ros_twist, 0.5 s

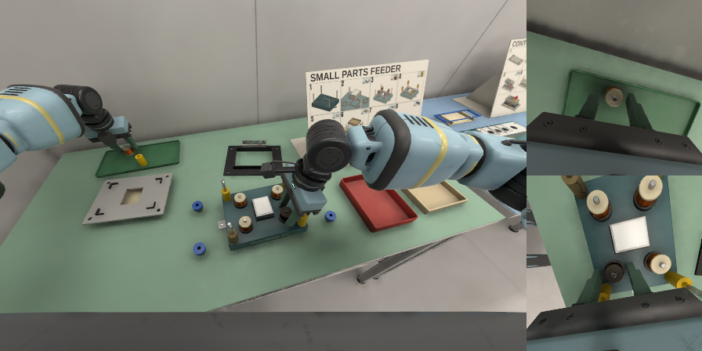R 412 -59 933, -6 24 -97, 97 26 1, 44. L 688 489 911, 25 8 -97, 29 -96 0, 44. Base. Head 0 49. Camera 180 0 1337, 66 0 -75, 0 -100 0

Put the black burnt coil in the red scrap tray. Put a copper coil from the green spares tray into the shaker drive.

right_twist: {linear: {x: 0.000, y: 0.000, z: 0.000}, angular: {x: 0.00, y: 0.00, z: 0.00}}
right_gripper: {position: 0.000}
left_twist: {linear: {x: 0.000, y: 0.001, z: 0.000}, angular: {x: 0.00, y: 0.00, z: 0.00}}
left_gripper: {position: 0.000}
cmd_vel: {linear: {x: 0.000, y: 0.000}, angular: {z: 0.000}}
head: {pan: 0.00, tilt: 0.00}
